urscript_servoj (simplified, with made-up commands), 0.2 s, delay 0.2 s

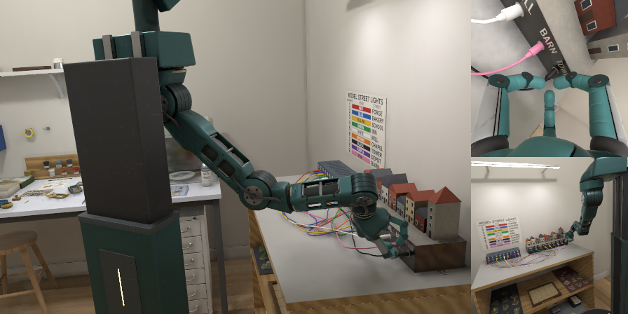R joints 83 40 61 38 -100 30, 263 -576 59, 34 -54 -77, -53 -79 32, 16, tips 0 -17 136, 14 8 137, -14 8 136. Torso joints 666. Base. Camera -766 -664 572, 85 47 -24, 47 -88 -7
servoj([1.4405, 0.7004, 1.0672, 0.6630, -1.7388, 0.5237])
rq_move(227)
set_thumb([0.000, -0.017, 0.136])
set_index([0.014, 0.008, 0.137])
set_middle([-0.014, 0.008, 0.136])
set_torso([0.666])
set_base([0.000, 0.000, 0.0000])

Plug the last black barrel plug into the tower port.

servoj([1.5457, 0.4242, 1.6749, 0.8021, -1.8846, 0.5724])
rq_move(168)
set_thumb([0.000, -0.032, 0.138])
set_index([0.029, 0.017, 0.138])
set_middle([-0.029, 0.017, 0.138])
set_base([0.000, 0.000, -0.0003])
